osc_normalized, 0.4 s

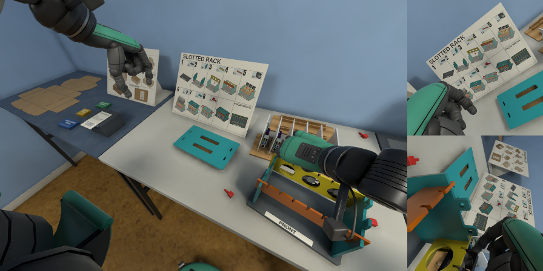R 474 -33 940, 66 -10 -75, 17 98 2, 30, tips 17 15 124, 15 74 125, 6 45 62, -10 43 56, -22 42 51. L 375 358 1125, -1 0 -100, -100 1 1, 36, tips 15 -12 125, 15 -82 125, 6 -44 74, -10 -40 66, -21 -39 59. Base. Head 28 37. Camera 136 41 1289, 62 37 -69, 46 -88 -6

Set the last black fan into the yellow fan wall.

[-0.012, 0.013, -0.019, -0.087, -0.048, 0.001, 0.68, 0.010, 0.001, 0.000, 0.000, 0.000, 0.000, 0.000, 0.000, 0.000, 0.000, 0.000, 0.000, 0.000, 0.000, 0.000, 0.000, 0.000, 0.000, 0.000, 0.000, 0.000, 0.26, 0.000, 0.000, 0.000, 0.000, 0.000, 0.000, 0.000, 0.000, 0.000, 0.000, 0.000, 0.000, 0.000, 0.000, 0.000, 0.000, 0.000, 0.000, 0.000, 0.000]
